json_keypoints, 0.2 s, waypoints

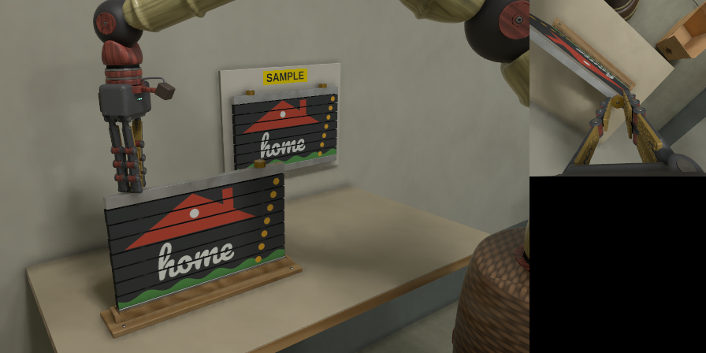R 729 301 288, 0 0 -100, -38 92 0, 23. Base. Camera 20 820 538, 59 -76 -29, -80 -61 -2
{"arm": {"points": [729.1, 300.9, 407.6, 737.5, 281.4, 287.5, 721.0, 321.2, 287.6]}, "base": [0.0, 0.0, 0.000]}

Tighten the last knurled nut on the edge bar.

{"arm": {"points": [729.0, 300.6, 407.5, 739.2, 275.9, 287.5, 719.2, 326.0, 287.6]}}
